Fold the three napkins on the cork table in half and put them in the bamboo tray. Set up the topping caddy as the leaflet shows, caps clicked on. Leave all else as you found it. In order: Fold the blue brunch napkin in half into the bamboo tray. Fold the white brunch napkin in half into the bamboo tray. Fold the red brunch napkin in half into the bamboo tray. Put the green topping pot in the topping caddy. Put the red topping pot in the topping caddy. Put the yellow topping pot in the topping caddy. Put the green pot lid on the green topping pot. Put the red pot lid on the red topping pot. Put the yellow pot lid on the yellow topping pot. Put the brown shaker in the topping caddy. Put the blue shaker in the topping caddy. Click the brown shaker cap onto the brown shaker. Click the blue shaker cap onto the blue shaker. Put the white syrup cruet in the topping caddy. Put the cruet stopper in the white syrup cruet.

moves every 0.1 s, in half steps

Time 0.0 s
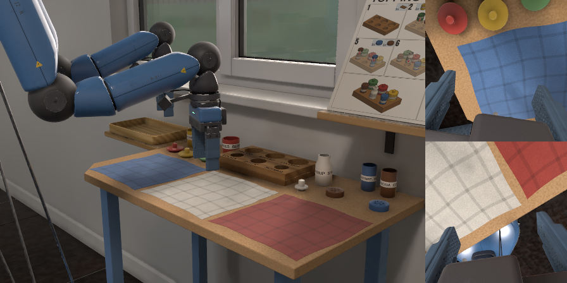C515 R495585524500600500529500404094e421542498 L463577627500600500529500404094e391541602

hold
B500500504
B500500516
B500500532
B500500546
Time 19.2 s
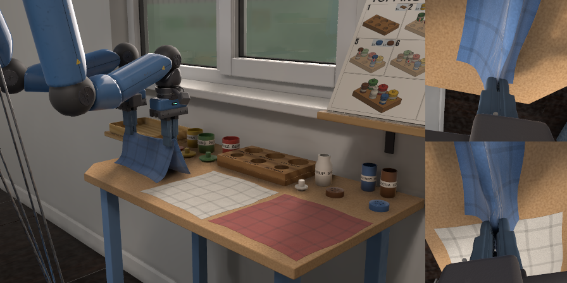C515 R470591586500600500573500568008e423544522 L437591621501600501427501432002e362543595

R500472500507500492500 L503470500507500492500
R502472501511502488500 L502472501512500489500
R503474503513500485500 L503474503515500486500
R505476504516500482500 L503478503516500482500
R505478504519500482500 L505478504519500479500
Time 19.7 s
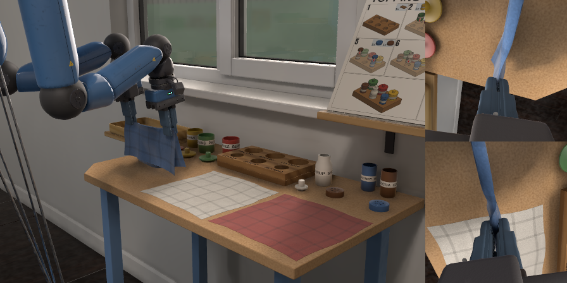C515 R470582587513598512572483567008e419545516 L438583622513598512428518433002e356544592

R505482504521500479500 L505482504521500479500
R505486504521500476500 L505486504521500479500
R503490505517500480500 L505490504517500480500
R503492503512500486500 L503492503513500485500
R502496501507500492500 L503496503
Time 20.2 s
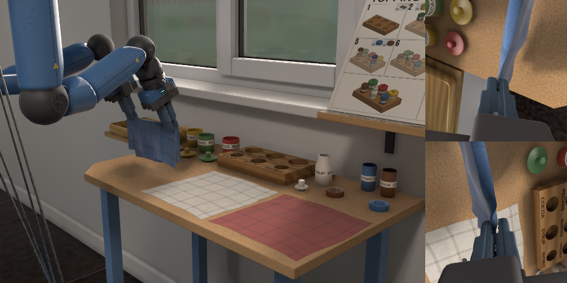C515 R471579588530591528567459562007e412545506 L439579623530591528434541438002e346545589

R502500501 L502500501503500497500
hold
hold
hold
hold
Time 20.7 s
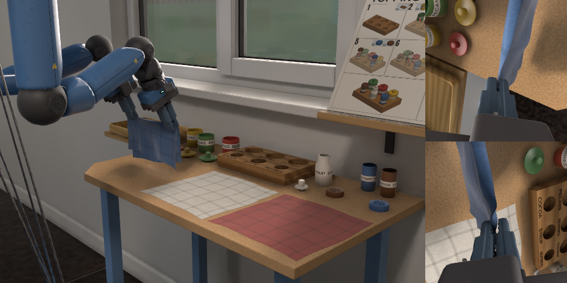C515 R472579588531591529566458562007e412545506 L439579623531590529434543438002e345545589

hold
hold
hold
hold
hold
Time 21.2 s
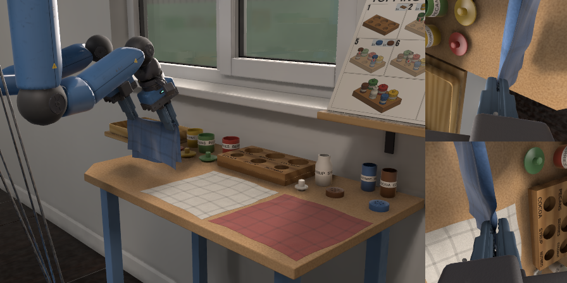C515 R472579588531591529566458562007e412545506 L439579623531590529434543438002e345545589

hold
hold
hold
hold
hold
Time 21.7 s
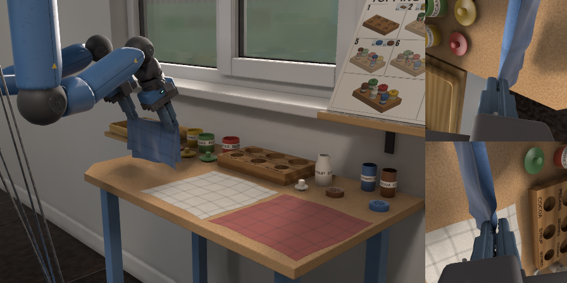C515 R472579588531591529566458562007e412545506 L439579623531590529434543438002e345545589

hold
hold
hold
hold
E509499
E529497
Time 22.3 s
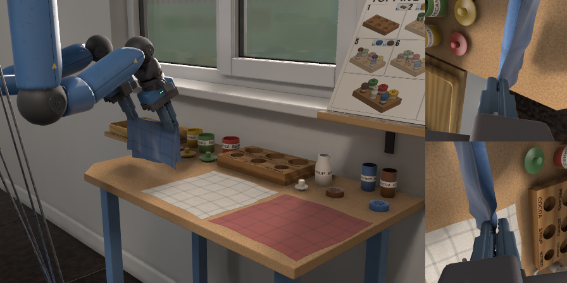C515 R472579588531591529566458562007e412545506 L439579623531590529434543438002e345545589

E558495
E589492
E617489
E639487
E652486
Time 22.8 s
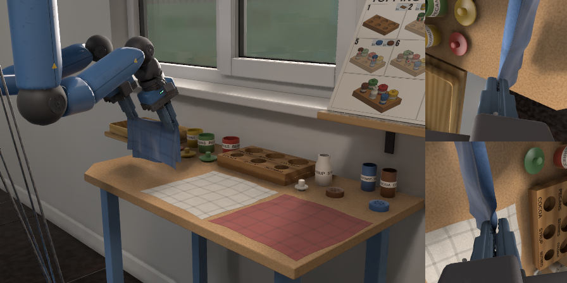C515 R472579588531591529566458562007e412545506 L439579623531590529434543438002e345545589

E657485
E654486
E642487
E622489
E594491
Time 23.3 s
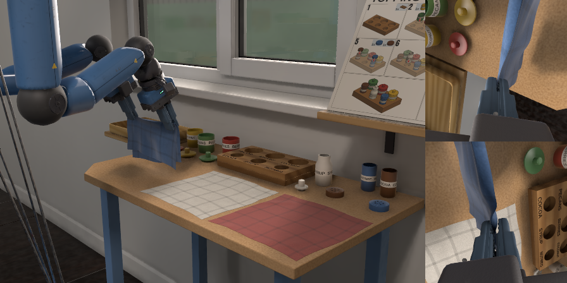C515 R472579588531591529566458562007e412545506 L439579623531590529434543438002e345545589

E562494
hold
hold
hold
hold
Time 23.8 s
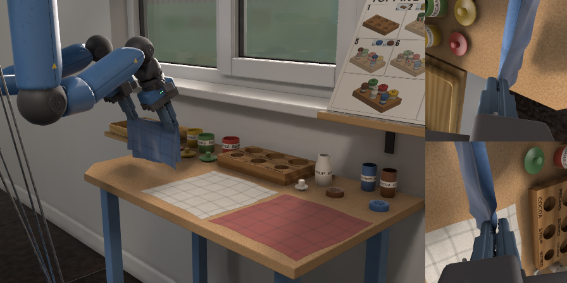C515 R472579588531591529566458562007e412545506 L439579623531590529434543438002e345545589

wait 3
E494501
E475502
E447505
E416508
E388510
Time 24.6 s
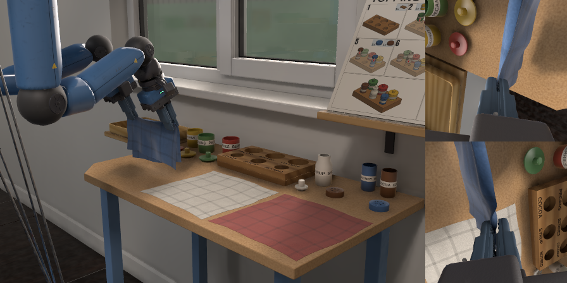C515 R472579588531591529566458562007e412545506 L439579623531590529434543438002e345545589

E366512
E351514
E344515
E346515
E358513
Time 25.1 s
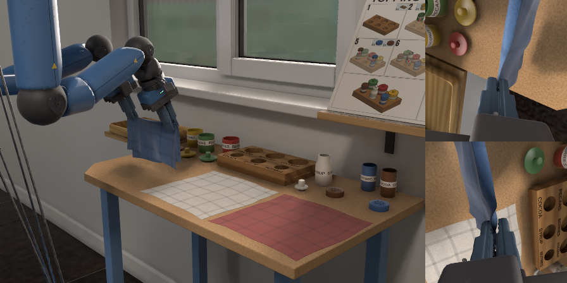C515 R472579588531591529566458562007e412545506 L439579623531590529434543438002e345545589

E378511
E405509
E438506
hold
hold
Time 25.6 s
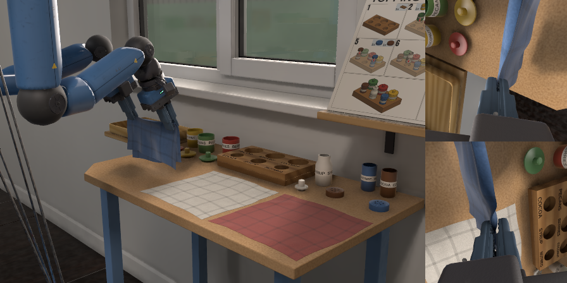C515 R472579588531591529566458562007e412545506 L439579623531590529434543438002e345545589

hold
hold
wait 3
B500503500
B500510500
B501521500
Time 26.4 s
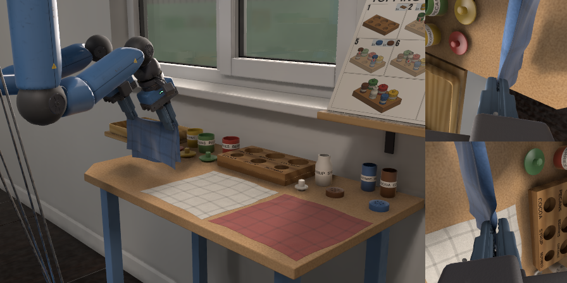C515 R471579589531591529566458562007e411545507 L439579624531590530434543438002e344545590

B501532499
L493500507 B501541499
B501548499
B501553499
B502555499
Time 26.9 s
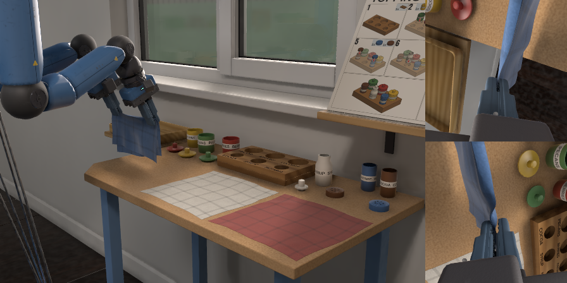C515 R455579606531591528567458562007e395545524 L423579641531590529434543439002e329545607

B502554499
B501552499
B501549499
B501543499
B501535499
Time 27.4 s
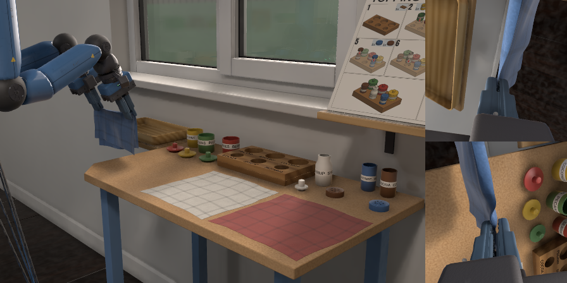C515 R438579626531591528567458561007e376545545 L406579661532590529434543439002e310545629

B501525499
B501515500
hold
hold
hold
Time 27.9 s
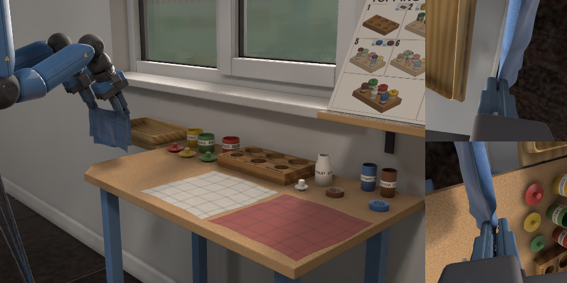C515 R431579633531591528567458561007e371545551 L399579668532590529434543439002e305545634

hold
hold
hold
hold
hold
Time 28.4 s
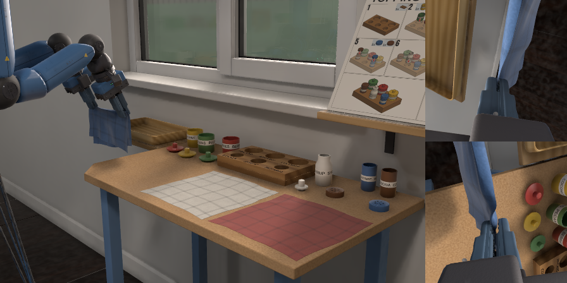C515 R431579633531591528567458561007e371545551 L399579668532590529434543439002e305545634

hold
hold
hold
hold
hold
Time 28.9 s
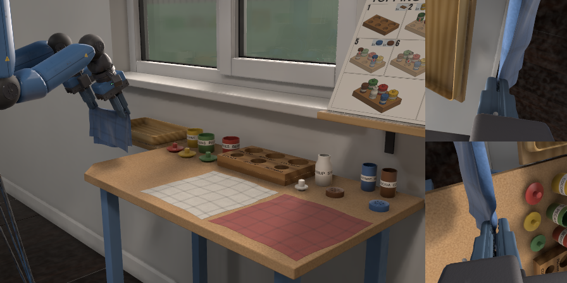C515 R432579633531591528567458561007e371545551 L400579668532590529434543439002e305545634

R495496517501500499500 L495496517501500499500
R490494534503500497500 L490492534503500497500
R489490553505500494500 L488490551505500494500
R488488568507500493500 L487490567507500493500
R491490574508500491500 L490490573508500491500
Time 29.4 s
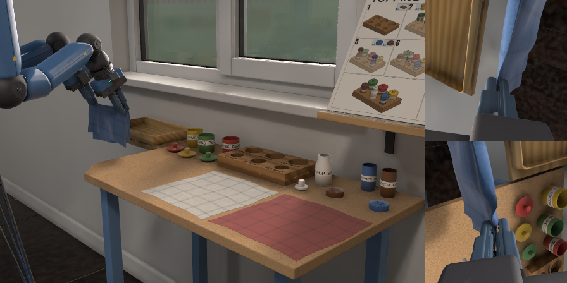C515 R429577644535588531565453560007e374545556 L397577679535588532435547440002e304545635

R496492572510500490500 L496490572510500490500
R501492569510498490500 L503492571512498490500
R508492568512498490500 L508492568512498490500
R516494565514500488500 L515494563511500488500
R522496561512500487500 L522496561512500487500
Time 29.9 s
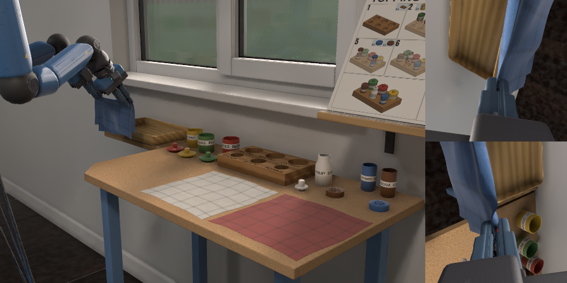C515 R431575663544581540559441554007e378545567 L398575698543581540441559445002e305545636

R529498563514500485500 L529496563515500484500
R536498564515500484500 L536498564515500484500
R540500562515500484500 L540500562515500484500
R542502558515500484500 L542502558515500484500
R543504548514500485500 L541504549514500485500
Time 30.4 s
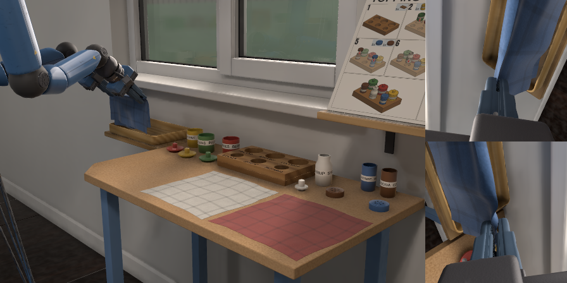C515 R441575681555567550549426546007e382542577 L409575716554567550451574454002e311544641

R542506540511500488500 L542506540511500488500
R539510534508500491500 L539510534508500491500
R536514531507500493500 L535512533507500493500
R534514529505500494500 L532514530505500494500
R532514527504500496500 L531514529504500496500
